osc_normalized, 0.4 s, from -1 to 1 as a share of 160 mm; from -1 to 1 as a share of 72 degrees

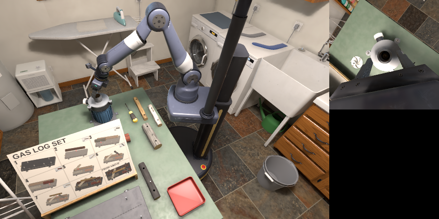R 597 92 1021, 41 -5 -91, -13 -99 -1, 73. Base. Camera 197 848 1724, 0 -68 -74, -100 -4 5

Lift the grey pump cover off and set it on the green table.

[0.020, -0.002, 0.007, 0.003, -0.007, 0.012, -0.32, 0.000, 0.000, 0.000]
